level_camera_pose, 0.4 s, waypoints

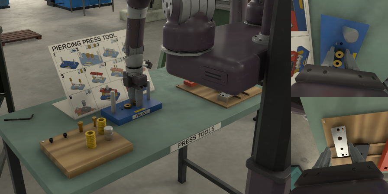R 357 556 1316, -1 100 0, -69 -1 72, 58. L -50 583 1225, 1 100 0, 65 0 -76, 33. Base. Camera 594, -1 42 91, 100 2 0
R589639579499600500431499572058 L488646556501600500565500424033 B500500500

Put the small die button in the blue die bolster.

L488644556501600500565500424038
